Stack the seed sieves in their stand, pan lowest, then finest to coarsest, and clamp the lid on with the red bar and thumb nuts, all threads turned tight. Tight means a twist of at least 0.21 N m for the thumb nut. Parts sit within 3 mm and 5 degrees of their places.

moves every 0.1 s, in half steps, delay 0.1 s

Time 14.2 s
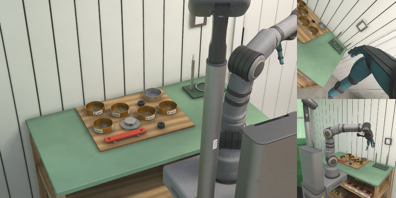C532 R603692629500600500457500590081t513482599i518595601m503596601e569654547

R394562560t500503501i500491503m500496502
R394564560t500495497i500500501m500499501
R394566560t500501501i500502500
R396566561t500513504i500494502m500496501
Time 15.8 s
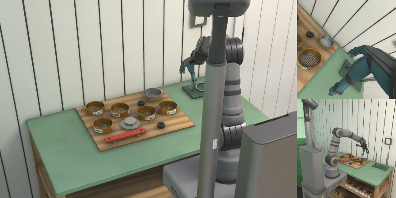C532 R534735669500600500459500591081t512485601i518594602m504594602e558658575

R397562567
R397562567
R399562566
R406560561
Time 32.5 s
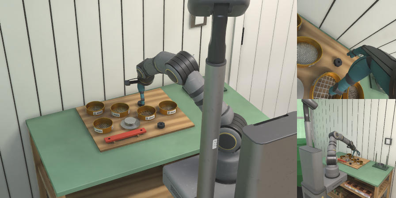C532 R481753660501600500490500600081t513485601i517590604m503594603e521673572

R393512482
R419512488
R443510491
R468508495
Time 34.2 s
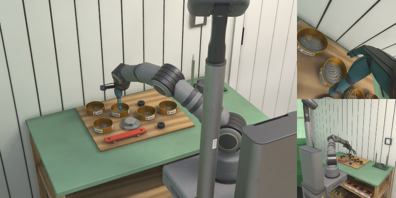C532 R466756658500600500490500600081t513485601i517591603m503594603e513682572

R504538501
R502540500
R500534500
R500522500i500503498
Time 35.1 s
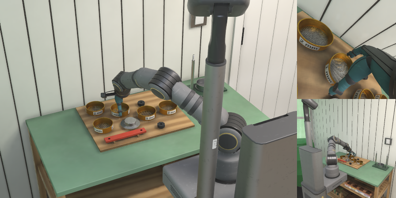C532 R466764658500600500490500600081t513485601i517591603m503594603e511685573

R502502500t500512504i500487502m500487502
Rt500513502i501490500m500488501
R502502500t500501500i500502500m500489500
R502502502t500499500i500498501m501500500
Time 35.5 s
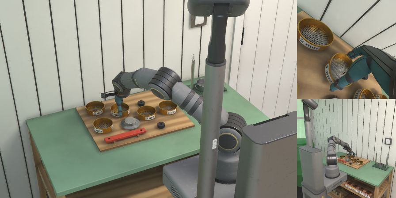C532 R466765658500600500490500600077t513492603i518582605m503581605e511685573

Rt500507502i500491501m500499500
R502500500t500517503i500487501m500497500
R502496500t500521503i500488501m500495500
R504492501t500522504i499484500m500491500
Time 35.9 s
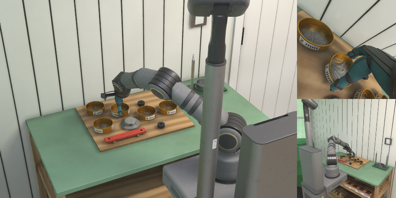C532 R466765658500600500490500600076t513493604i518581606m503581605e511685573

R505482503t500521503
R513468507
R528450514
R548436523
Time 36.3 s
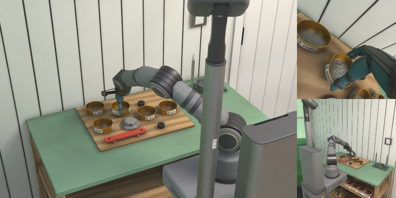C532 R468760659500600500490500600075t513492604i518580605m503580605e513683573

R574432529
R596434530500498500500
R613444527500496500500
R624456524500492500500
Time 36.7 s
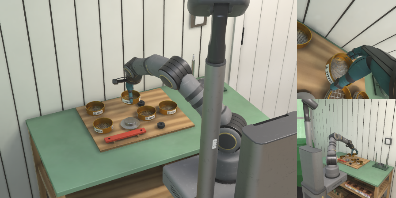C532 R486748664500600500488500599075t513492604i518580605m503580605e522673574

R629472517500490500500
R632484513500490500500
R633492509498488500500
R633496509498488500500
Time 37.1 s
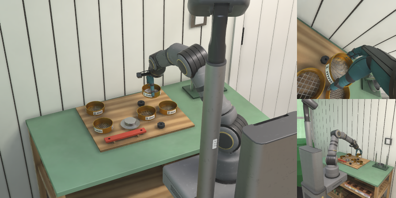C532 R506746667500600500483500598075t513492604i518580605m503580605e537664575

R635500510500488500500
R633502511500488500500
R634502516500488500500
R633500521500488500500
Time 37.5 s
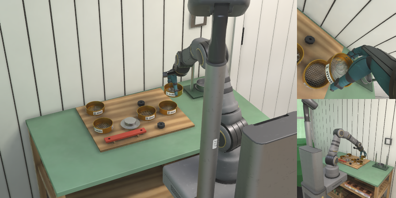C532 R532746669500600500474500597075t513492604i518580605m503580605e552660577

R631498529500488500500
R629494539500488500500
R621492554498486500500
R612488568500486500500
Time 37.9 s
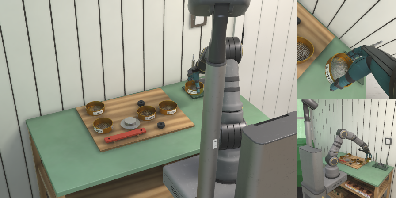C532 R551745675500600500468500595075t513492604i518580605m503580605e562661582

R592492584500488498500e530544568
R571498596500490498500e521556579
R542512606500492500500e513572587
R519526609500494500500
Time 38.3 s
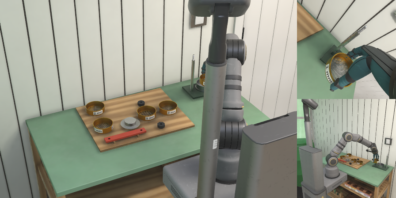C532 R564745691500600499462501592075t513492604i518580605m503580605e567670595

R500538600
R487544587
R481542565
R481536547
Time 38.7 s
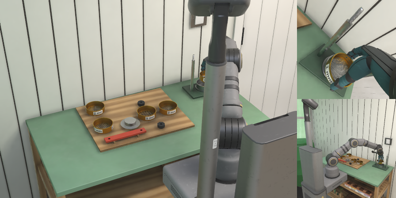C532 R563753707500600499460501592075t513492604i518580605m503580605e567686609

R488522526
hold
hold
R498498500502500500500
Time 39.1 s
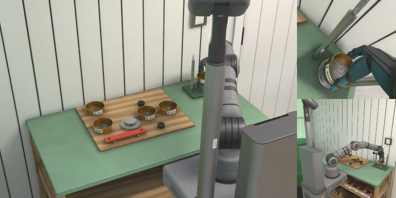C532 R562755710500600499460501592075t513492604i518580605m503580605e567691611

R500498500
hold
R500500500
R500502500500498498500
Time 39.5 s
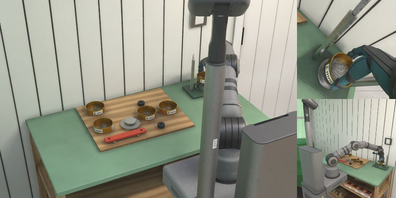C532 R562755710500600500460500592075t513492604i518580605m503580605e567691611

R498506500499498496500
R498510500499500496500
R498514500
R498514500
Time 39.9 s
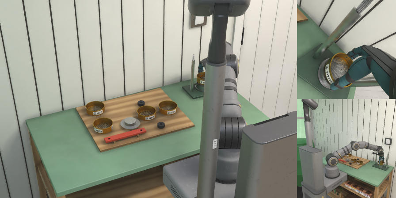C532 R562757710502600500460501592075t513492604i518580605m503580605e566691611

R500512500
R500506500
R500502500
hold
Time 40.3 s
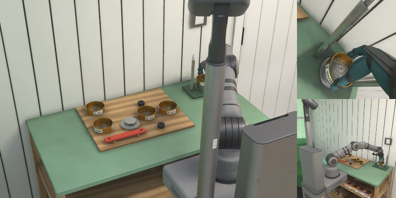C532 R562758710502600500460501592075t513492604i518580605m503580605e566692612

hold
Rt501521503i498483500m502492499
hold
R498498498
hold
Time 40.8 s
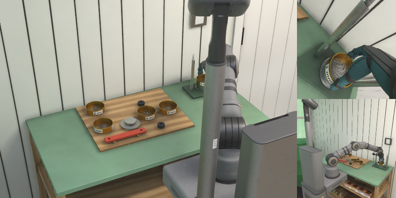C532 R562758710502600500460501592076t513491604i517580605m504579605e566692612

hold
hold
hold
Rt500511502i500492500m500496500
R500498500t500501500i500500501m500500501
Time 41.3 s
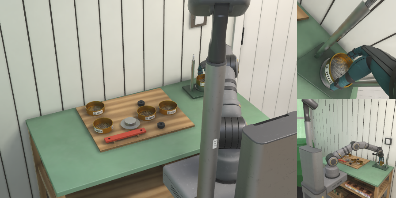C532 R562758710502600500460501592076t513491604i518580605m504580605e566691611

R500496500t500499499i500501500m500501500
R500494500t500499499i500501500m500502500
R500486500t500498499i500502500m500502500
R500476500502500502500t500497499i500503500m500503500
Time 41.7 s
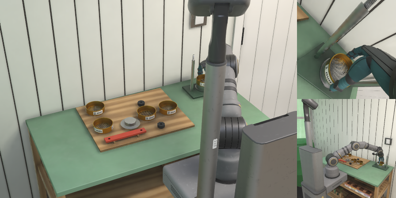C532 R562757710502600500460501592080t513489603i518582605m504582605e566691611

R498456500t498491496i500511497m500512498
R497436497501500504500t500493496i500511496m500512497
R491412496t500496498i500508497
R483398492t501501500
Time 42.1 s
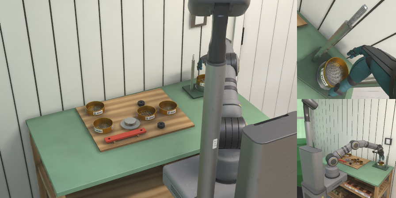C532 R561747709500600500460500592081t513482599i518593602m503594603e566688610

R469394485t501503502m500501500
R454400477
R433416469
R414436462t499501500
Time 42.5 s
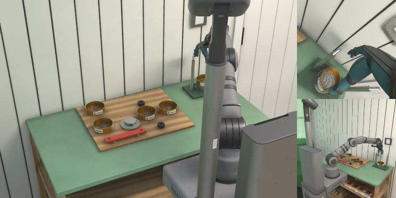C532 R554730706500600501460499592081t514484601i518594602m503595603e562680605

R397462455498498500500
R387484448498496500500
R381502445498494500500
R380514442500492500500
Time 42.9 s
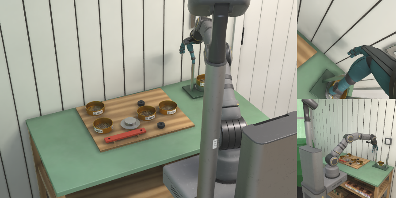C532 R535726697500600500459500591081t513485601i518594602m503595603e554672597

R382522443500488500500
R382528441500486500500
R384532439500486500500
R385534435500486500500
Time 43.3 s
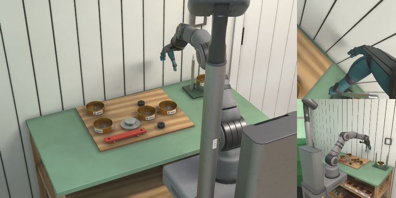C532 R514730687500600500452500588081t513485601i518594602m503595603e548669591

R388532432500486500500
R391532430498486500500
R390532434498486502500
R386534444500486502500
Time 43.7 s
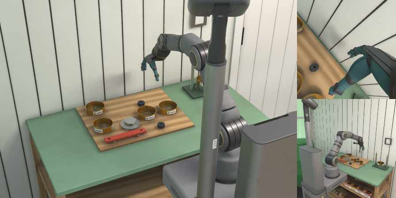C532 R494736675500600500445500583081t513485601i518594602m503595603e542668586

R381536455500486500500
R377538464500486500500
R376540468500486500500e433546506
R375542472500488502500
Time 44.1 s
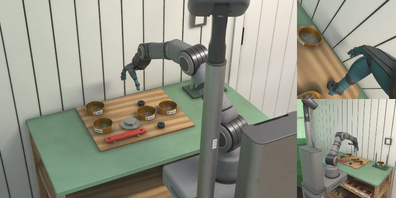C532 R473743668501600500438501578081t513485601i518594602m503595603e533673587

R375542474500490502500
R378542477500492502500
R386542479
R400538482502498500500
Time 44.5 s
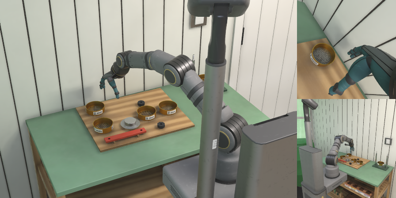C532 R451750663500600499434501575081t513485601i518594602m503595603e521685588

R423532487
R445524490
R470514495
R488506499
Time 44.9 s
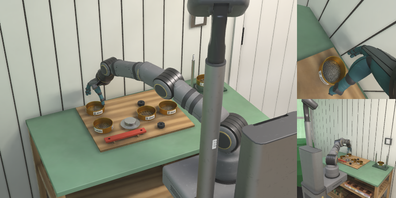C532 R440755661501600500434501575081t513485601i518594602m503595603e515696589

hold
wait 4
R503498503
hold
hold
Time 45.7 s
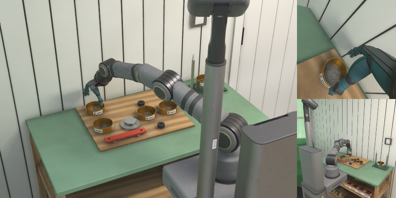C532 R439755661500600500434500575081t513485601i518594602m503595603e514697589

hold
R504504501500498500500
R504512501500498502500
R504528501
R504540501
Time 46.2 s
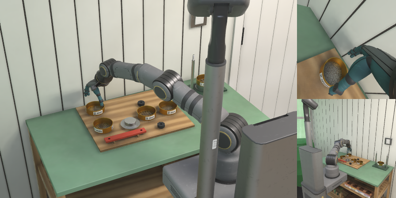C532 R439757661500600500433500574081t513485601i518594602m503595603e515697590

R502542500
R502534500
R502522500
hold
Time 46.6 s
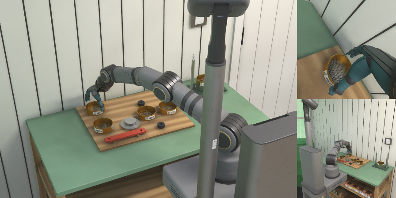C532 R440764661500600500433500574081t513485601i518594602m503595603e514699590

hold
hold
Rt500502501i500496502m500497501
R502500500t500507504i500491504m500491503
Rt500511503i500487503m500488502
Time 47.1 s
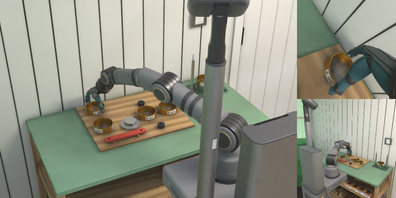C532 R440764661499600500433500574081t513487602i518591603m504591604e514699590

R502502500t500511503i500489502m500489501
Rt500505501i500490500m500489500
R500502500t500494498i500499500m500496500
R502500500t500502500i500495501m500499500
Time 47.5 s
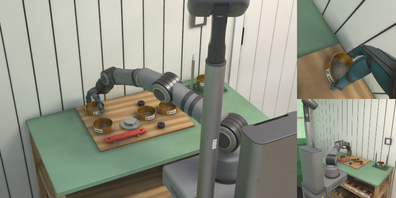C532 R440765661499600500433500574077t513491603i518581605m503580605e514700590

R502498500t500513502i500492501m500499500
R502496500t500520503i500489502m500497501
R502492500t500517502
R510482502t500522504i499481500m500488500
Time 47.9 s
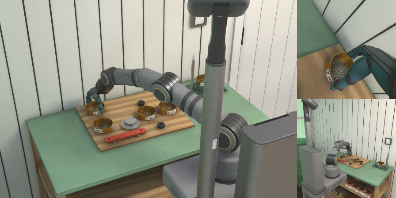C532 R440765661499600500433500574075t513494604i518581605m503581605e514700590

R524470503
R546458506m500489499
R568450507500500498500t501523504i499484500m501491499
R592444508
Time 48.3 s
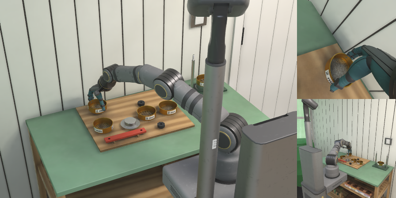C532 R444760662499600500433499574076t512490604i518579605m503579606e518691589

R608442510
R621444511
R626450514498502500500
R629464517498506500500
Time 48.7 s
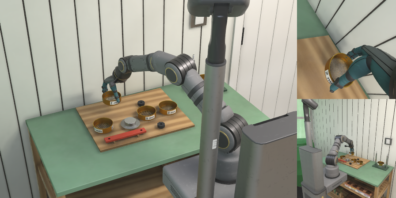C532 R466749664500600501433499575076t513490603i518579605m503579605e530676587

R631478521498508500500
R633488521500510500500
R633492519500512500500
R634492516498512500500
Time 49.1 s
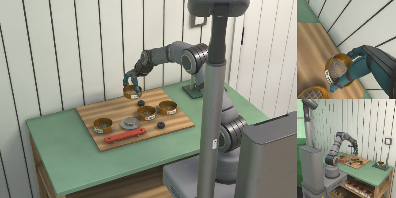C532 R485747667499600500437499578076t513490603i518579605m503579605e542668586

R634488514498512498500
R632484513498512498500
R632480513500512500500
R632478513500512500500
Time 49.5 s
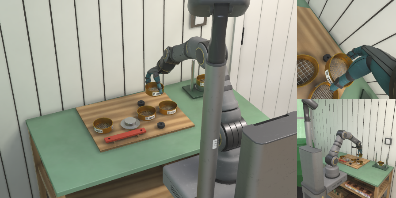C532 R509745670500600500443500582076t513490603i518579605m503579605e553663584

R634478516500514500500
R631478519498514500500t501525504m500492499
R630480523498512500500
R629480527498512500500
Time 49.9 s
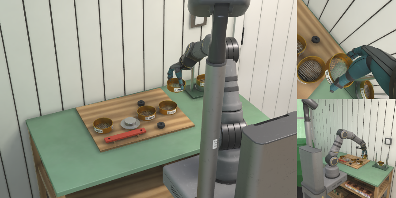C532 R532741672500600500450500586076t513491604i518580605m503579605e560661581

R628482533500512498500
R622486542500512498500
R611490553500510500500e520522537
R593500570500510500500
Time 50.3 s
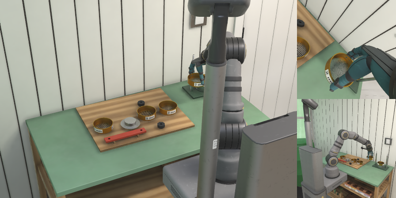C532 R554738679500600500456500590076t513491604i518580605m503580605e565663585

R572510584
R542522597
R518532604500502500500
R496538602
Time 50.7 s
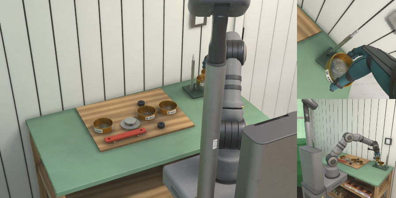C532 R565740693500600499459501591076t513491604i518580605m503580605e568674599

R482542588
R479540565502502498500
R480534543
R487522524
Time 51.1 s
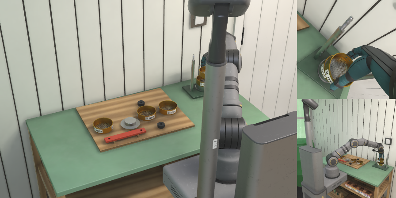C532 R563748708500600499460501592076t513491604i518580605m503580605e567688609

R493510511502500500500
hold
hold
hold
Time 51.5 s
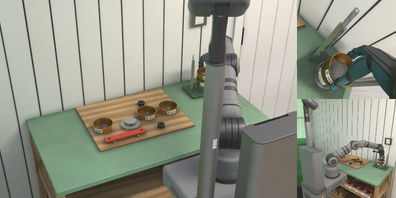C532 R562749710500600500460500592076t513491604i518580605m503580605e567689610

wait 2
R498498498
R497498497
Rt499524503i498483500m502491499
hold
